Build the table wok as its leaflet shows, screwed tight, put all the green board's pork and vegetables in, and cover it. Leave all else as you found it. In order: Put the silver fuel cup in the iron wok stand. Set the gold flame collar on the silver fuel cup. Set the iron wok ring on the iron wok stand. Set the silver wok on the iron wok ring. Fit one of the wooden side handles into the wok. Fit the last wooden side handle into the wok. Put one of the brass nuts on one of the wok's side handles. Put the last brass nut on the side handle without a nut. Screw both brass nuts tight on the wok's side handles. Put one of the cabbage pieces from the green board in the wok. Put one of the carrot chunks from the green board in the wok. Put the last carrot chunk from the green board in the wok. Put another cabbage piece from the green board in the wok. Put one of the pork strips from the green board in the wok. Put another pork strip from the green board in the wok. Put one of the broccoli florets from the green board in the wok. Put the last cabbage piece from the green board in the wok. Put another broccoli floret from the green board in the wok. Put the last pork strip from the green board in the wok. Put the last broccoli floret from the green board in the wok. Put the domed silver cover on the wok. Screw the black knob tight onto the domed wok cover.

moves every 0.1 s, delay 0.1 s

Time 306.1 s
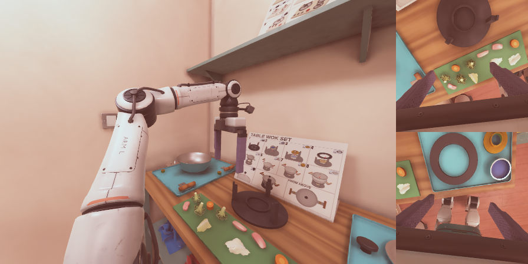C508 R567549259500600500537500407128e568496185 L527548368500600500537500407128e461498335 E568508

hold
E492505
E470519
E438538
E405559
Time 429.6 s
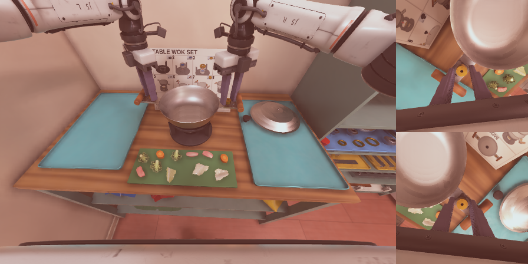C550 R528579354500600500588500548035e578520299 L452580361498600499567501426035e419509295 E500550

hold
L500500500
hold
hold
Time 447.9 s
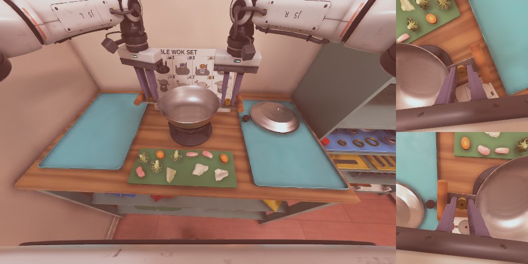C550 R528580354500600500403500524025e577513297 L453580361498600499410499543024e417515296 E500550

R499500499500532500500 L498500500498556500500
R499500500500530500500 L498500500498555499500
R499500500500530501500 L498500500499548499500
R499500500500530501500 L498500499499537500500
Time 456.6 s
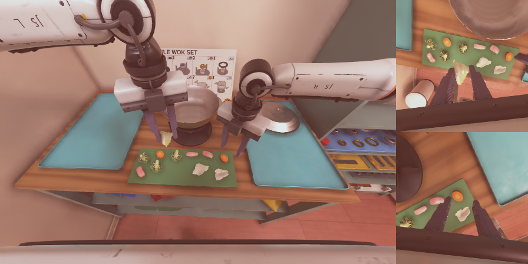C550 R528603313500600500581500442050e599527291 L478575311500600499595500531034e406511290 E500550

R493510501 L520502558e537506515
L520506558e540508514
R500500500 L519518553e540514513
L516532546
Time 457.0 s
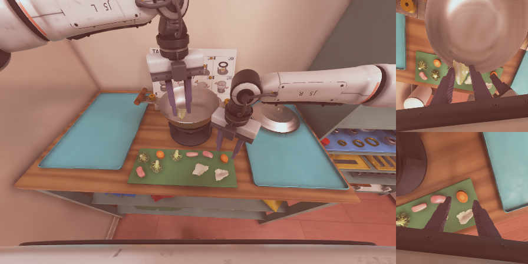C550 R525608314500600500585500447050e596528293 L487575335500600498595500530034e423513297 E500550

L510545531
L505551516
L501542506
L500527502
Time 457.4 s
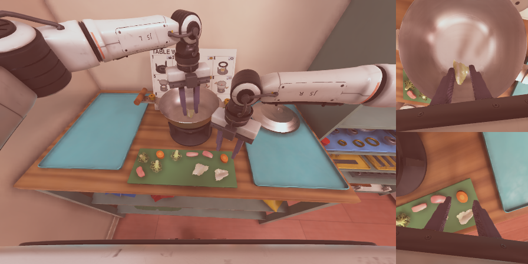C550 R525608314500600500585500447050e596528293 L492591348500600499595501531034e434523301 E500550

L500513501
L500505500
hold
hold
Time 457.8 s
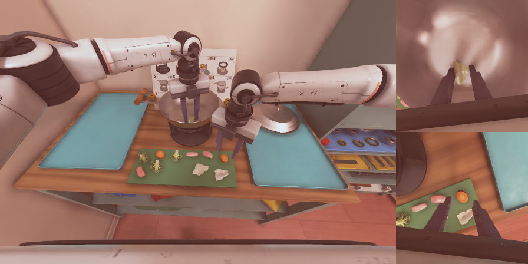C550 R525608314500600500585500447050e596528293 L492599349500600500595500531034e434526302 E500550

R501506501503500498500 L500500500500500500514
R501513502507500496500
R500522502510500494500
R500528502510500494500 L500498500
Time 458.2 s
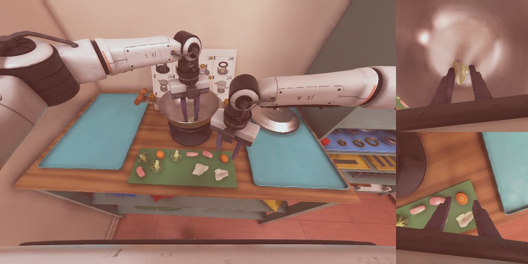C550 R525610314503600505585500447050e595529294 L492599349500600500595500531034e434526302 E500550

R500524502506500496500 L500488500
R500516500 L500476500
R500508500 L499470499
L499471499
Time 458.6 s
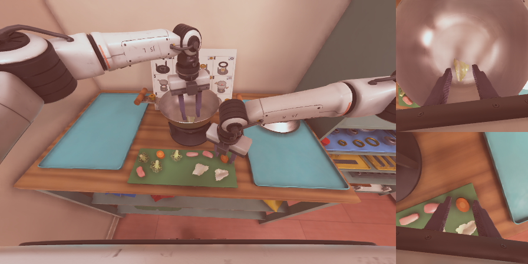C550 R525620315509599514585500447050e591532296 L492594349500600500595500531048e434524301 E500550

L499482500
hold
hold
R500500500500500500460 L500491500500500500504
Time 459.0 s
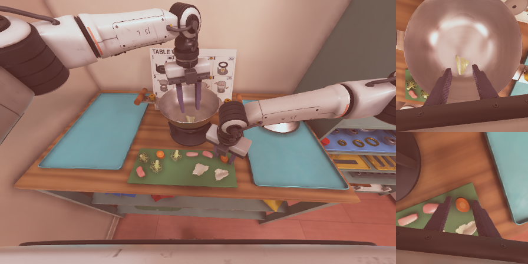C550 R525621315509599515585500447050e591533296 L491586349500600500595500531048e434520301 E500550

R500500500500500500460 L497481497500501500500
R500500500500500500460 L485474485502504500500
L472474471503507500500
L461482461504508500500e440484481
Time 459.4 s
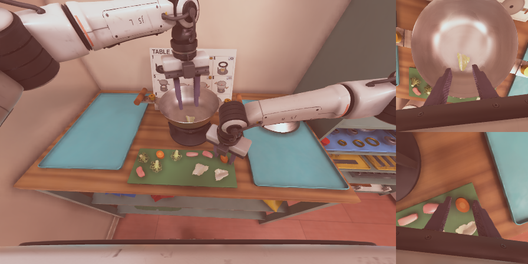C550 R525621315509599514585500447050e591533296 L489579346500600501596500528048e429516299 E500550

R500499500501500499466 L456494455504509500500
R500492499 L454505453504510501500
R498480498500500500500 L456514455504510501500
R497463497 L465531464504509501500
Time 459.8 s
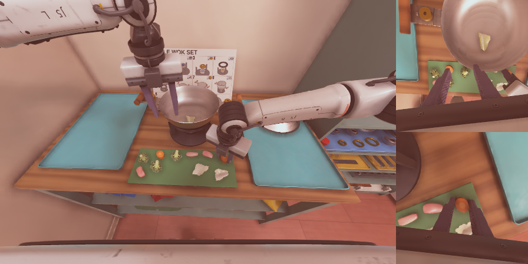C550 R525620315510598515585500447033e591532296 L473574331501600508599498517052e403513289 E500550

R497449496 L476549475503509502500
R498441497499500502500 L487559487503509502500e485524494
R498438501499500503500 L496558496503508501500e494522500
R494440509499500503500 L500544499502505501500
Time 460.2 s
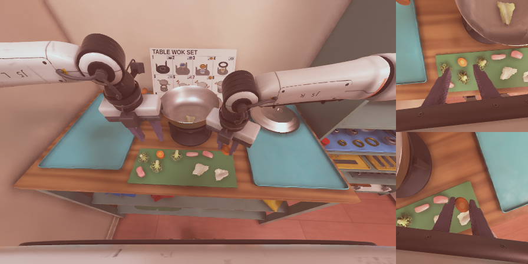C550 R524599313508599515585501447033e593522294 L460593317500599516600499501052e389521282 E500550

R488446520499500502500 L500528500
R479462536499500502500e478483505 L500514501
R473478549500500503500
R470491555500500503500
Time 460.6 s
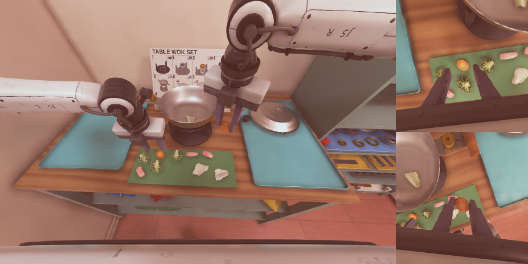C550 R520578319504599514585504447033e589512293 L460607317500598518600500496052e389527283 E500550

R469498557501499503500
R469502557502499503500
R470503556502500504500
R474511549
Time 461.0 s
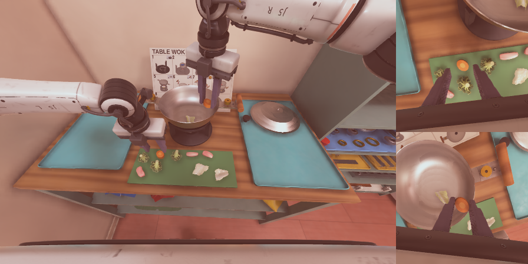C550 R506574346500599512585507447033e570514299 L460607317500598518600500497052e389527283 E500550

R478519543501500502500
R481529536502500502500
R487543526502500503500
R493548516
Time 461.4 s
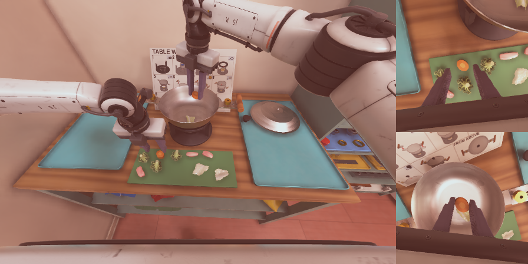C550 R496581364495599511584510447033e549522301 L460607317500598518600500497052e389527283 E500550

R497539508
R499524503
R500511500
hold
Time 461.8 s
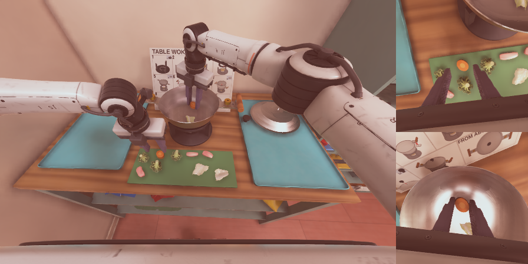C550 R493596368494599512584512447033e545530301 L460607317500598518600500497052e389527283 E500550

R500501500
hold
hold
R500500500500500500514 L500506501500500500497
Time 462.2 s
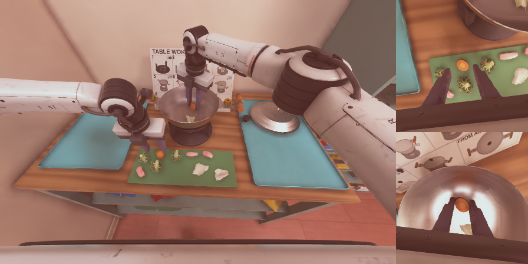C550 R494597368494599513584512447033e545531301 L460607317500598518600500497052e389527283 E500550

L500513502500500500497
L500523504
R500498500 L501529505
R501487499 L501525505
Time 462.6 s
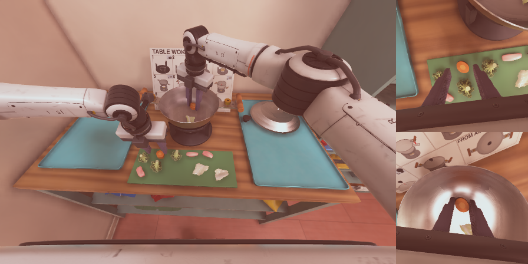C550 R494597368494599513584512447033e545531301 L460611318500598517600500497052e390530284 E500550

R501475497 L501516503
R502469496 L500508501
R501471496
R501483497
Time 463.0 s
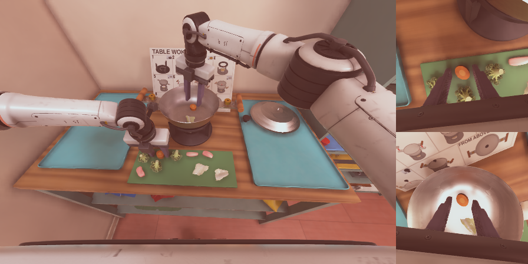C550 R494588367494599513584512447047e547526301 L460621319500598517600500496049e391534286 E500550

R500495499
hold
hold
hold
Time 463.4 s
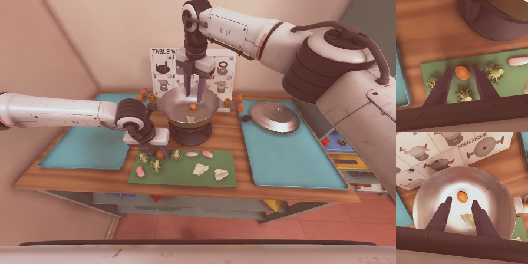C550 R494584366494599513584512447047e547524301 L460621319500598517600500496049e391534285 E500550

hold
R501492498500500500510 L500500500500500500460
R502483494 L500500500500500500460
R508478480499503500500 L500500500500500500460
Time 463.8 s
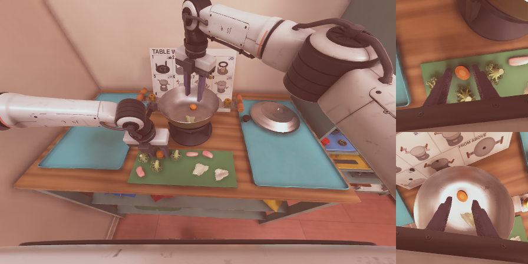C550 R494582366494599513584512447047e547523301 L460621319501598517600500496049e391534285 E500550

R514479464498507500500
R520485452497509500500 L500500500500500500490
R522493444496510500500e551487494 L500500500500500500490
R523498440496510500500 L500493499500500500490
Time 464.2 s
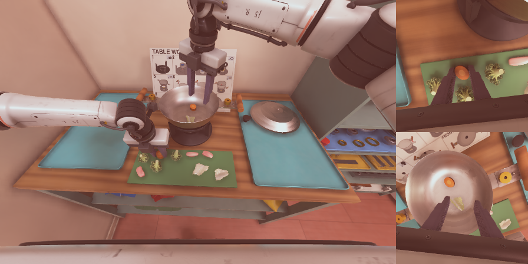C550 R501574349495599511578511439057e563517300 L460621319500598517600500496032e391534285 E500550

R523500439496510499500 L500483498
R523501439495510499500 L500466496500499500500
R523501439495511500500 L500451495499497499500
R523506440496511499500 L500441496498492499500
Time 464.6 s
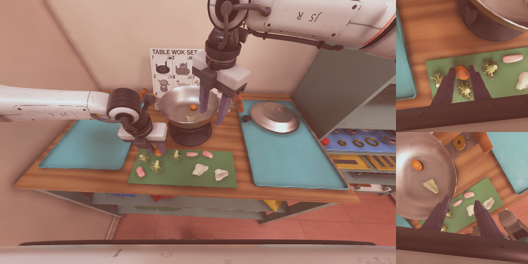C550 R511574323497600508568508427057e582514296 L460610318501598518600500498032e390531284 E500550

R522514443496510499500e526499488 L500438497496487498500e501469494
R517531454495510499500e519507493 L504439506495483498500
R512548469495510499500e510518500 L509443517495482498500
R506557484496510499500 L518458532496483499500
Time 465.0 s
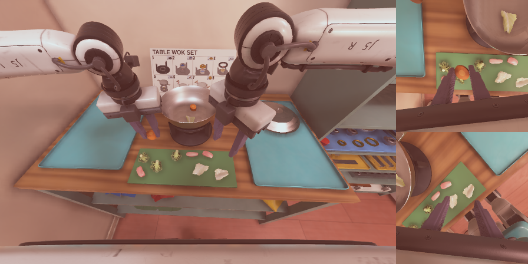C550 R519584302499600504556504417057e594514291 L461584319501599513598497518032e390518282 E500550

R502557493497509499500 L525476546496483499500
R501545498498506499500 L529490554496482499500
R500530500 L530499556497482499500
R500515500 L528511554498483499500
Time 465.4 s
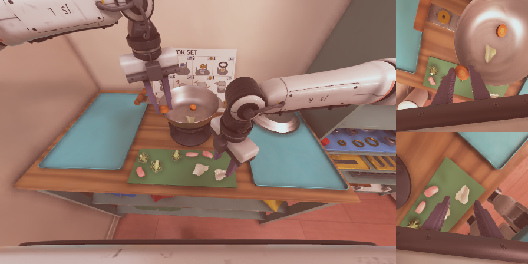C550 R520605299501600500547500412057e594525294 L472574339500600505590498544032e407513291 E500550

L526524550499483499500
L519540537499484500500
L510552522499486500500
L503547510500492500500
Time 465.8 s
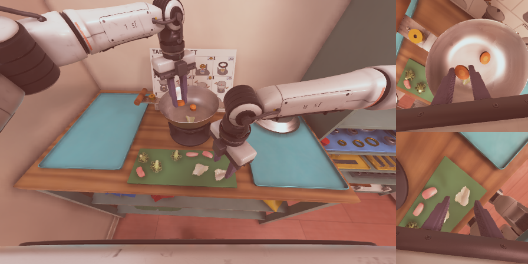C550 R520608299500600500547500412057e594527294 L482586356500600500577500564032e430520300 E500550

L500532503501497500500
L500516501
hold
hold
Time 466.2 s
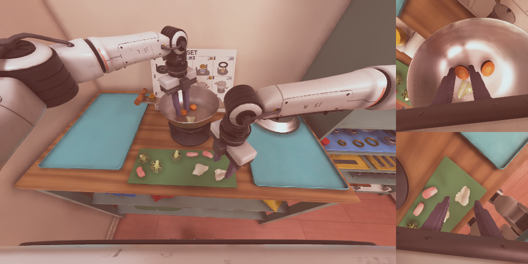C550 R520608299500600500547500412057e594527294 L482598358500600500573500568032e433527302 E500550

hold
R500504500 L499500500500500500514
R500508500
R499515500
R500520500 L500498500
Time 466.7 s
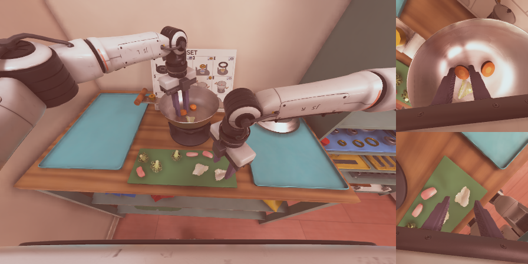C550 R520610299500600500547500412057e594528294 L482598358500600500573500568032e432527302 E500550

R500523500 L500488500
R500522500 L500476500
R500517500 L500470499
R500510500 L500472499
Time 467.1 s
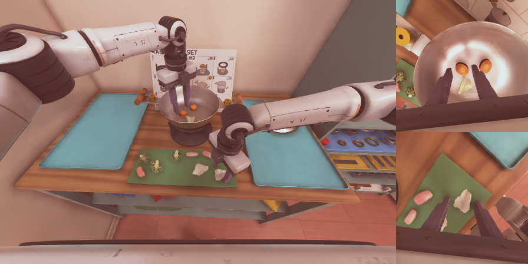C550 R520620299500600500547500412057e593533295 L482591358500600500573500568046e432525301 E500550

R500505500e500500500 L500482499
Re500497500 L500494500e502495499
hold
hold
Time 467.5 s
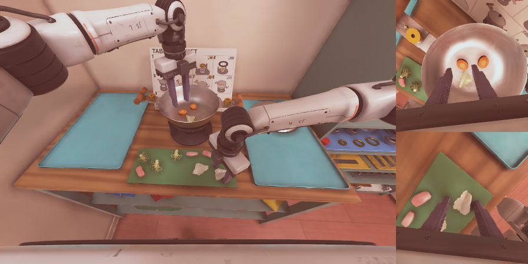C550 R520621299500600500547500412057e592534295 L482584358500600500573500568046e433521301 E500550

hold
hold
R500501499500500500460 L500491499500500500497
R500501499500500500460 L498482496
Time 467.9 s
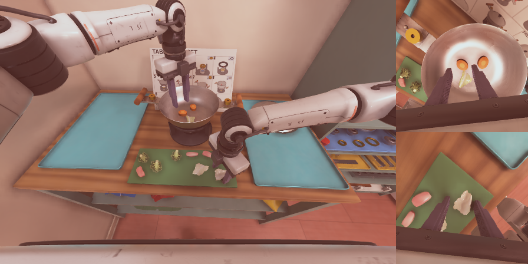C550 R520621299500600500547500412057e592534295 L482584358500600500573500568046e433520301 E500550

R500501499500500500460 L489476483500501500500
L478476468
R500501500500500500461 L470483456499501500500
R500499501 L467493450499502500500
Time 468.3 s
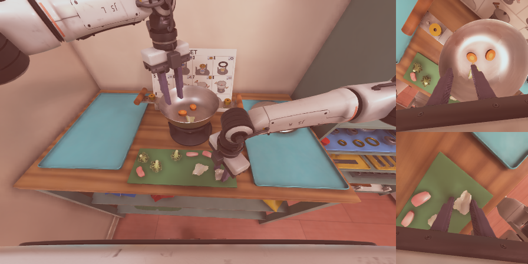C550 R520621299500600500547500412037e592534295 L476574348500600501574499567043e423515298 E500550

R499491501 L466499448499502500500
R499480501 L466500447499502500500e449498473
R500462500 L466501446e453499470
R500447500500501500500 L466502446498501500500e456503468
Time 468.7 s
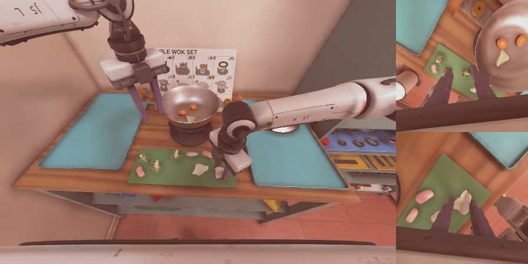C550 R520617299500600500547500412037e593531295 L463574329500600502576499565043e400513287 E500550

R500439500501503500500 L466509448498502500500e460508467
R499436502501504500500 L469519452
R497438512501505501500 L476536463498502501500
R493445526502505501500 L485550476
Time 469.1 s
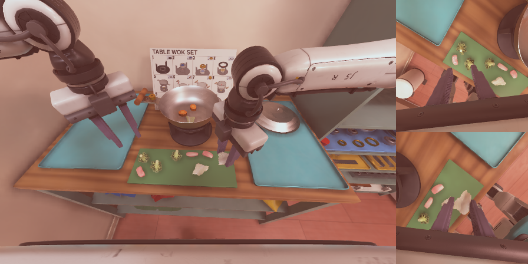C550 R520588300499600503543503410037e595519292 L448580305500600502577499563043e381516273 E500550

R489463543502505501500 L493557488498502500500
R485480556502505501500 L497555496e497521501
R483492563502505502500 L499542500e500513503
R483498565503505502500 L501526500
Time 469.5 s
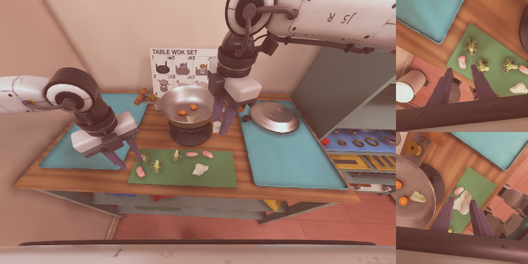C550 R515575316497600504537505407037e589512293 L445601300500600500579500561043e376526270 E500550

R484501566504505502500 L500512500501500500500
R483503566504505501500
R483512564504505501500
R485523558504505502500
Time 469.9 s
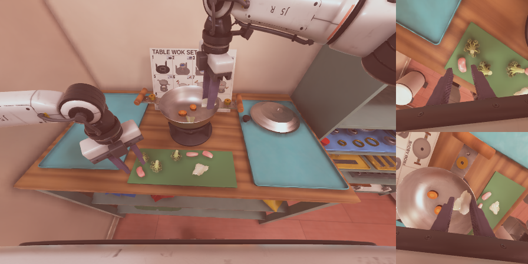C550 R508574344495600507530508405037e574515299 L445608300500600500579500561043e377529270 E500550

R490539543504505502500
R494549527504504501500
R497543513
R499529505
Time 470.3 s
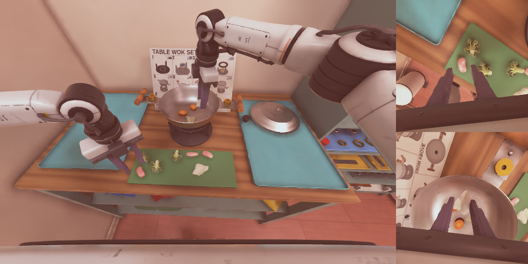C550 R503591363494599511523512403037e560524302 L445608300500600500579500561043e377529270 E500550

R500515501
hold
R500501500
hold
R500501500500501500514 L500501500500500500497
